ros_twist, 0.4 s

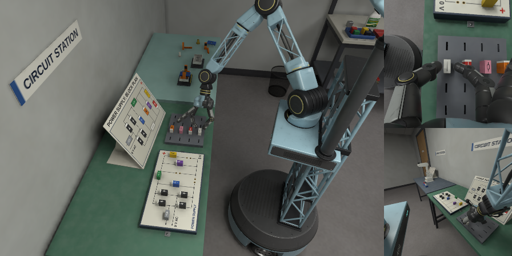R 563 66 59, -7 54 -84, 98 21 5, 24, tips 0 -25 176, 30 125 157, 0 22 178, -30 125 157. Camera 243 1141 1127, 23 -68 -70, -94 -35 2

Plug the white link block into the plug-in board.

twist: {linear: {x: -0.003, y: 0.003, z: -0.057}, angular: {x: 0.00, y: 0.00, z: 0.00}}
gripper: {position: 0.024}
thumb: {thumb_x: 0.000, thumb_y: 0.000, thumb_z: 0.000}
index: {index_x: 0.000, index_y: 0.000, index_z: 0.000}
middle: {middle_x: 0.000, middle_y: 0.000, middle_z: 0.000}
ring: {ring_x: 0.000, ring_y: 0.000, ring_z: 0.000}
